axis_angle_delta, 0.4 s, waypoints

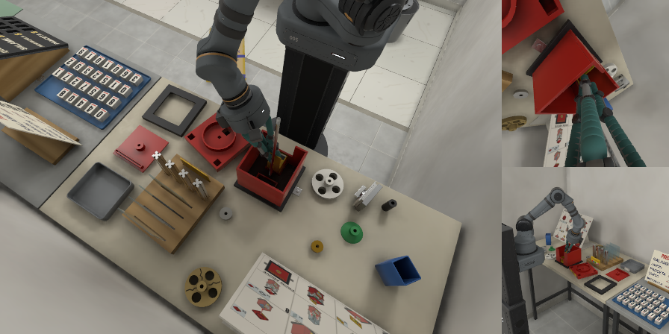R 442 69 105, 0 47 -88, -100 1 1, 13. Base. Camera 755 191 754, -35 -21 -91, -50 86 -1

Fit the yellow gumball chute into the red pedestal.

position: -0.1 -1.7 3.8; rotation: 0.95 0.21 -0.22 0.5; gripper: 2.2
base: 0.0 0.1 0.0
